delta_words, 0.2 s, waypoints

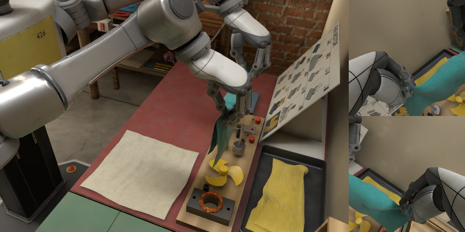R 107 389 491, 5 100 4, 93 -3 -36, 0, tips 18 49 132, 25 60 135, 6 57 134, -11 54 131. L 174 389 646, 0 100 -6, -87 3 49, 0, tips 19 -51 132, 29 -61 135, 7 -61 135, -11 -55 132. Base. Camera 677, 0 63 78, 100 -1 0

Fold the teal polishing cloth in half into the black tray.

R right 40 down 10 near 30 tipaway 0t503526486i496481492m500492496r500501500 L right 40 down 10 near 30 ccw 3t503475487i493519492m499510495r500500500 B500500500
